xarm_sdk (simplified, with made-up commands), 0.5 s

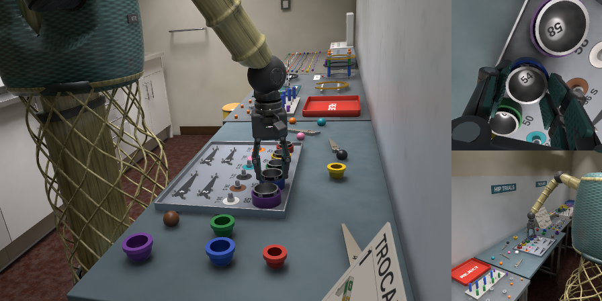R 718 -312 57, 0 0 -100, -97 -26 0, 50. Base. Camera 919 -1125 431, -34 87 -35, 94 33 -9
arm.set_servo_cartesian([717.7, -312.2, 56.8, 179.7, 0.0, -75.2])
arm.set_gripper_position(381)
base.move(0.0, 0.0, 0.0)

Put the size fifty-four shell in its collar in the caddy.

arm.set_servo_cartesian([717.2, -312.0, 51.6, 179.9, 0.0, -75.1])
arm.set_gripper_position(309)
base.move(0.2, 0.0, 0.0)
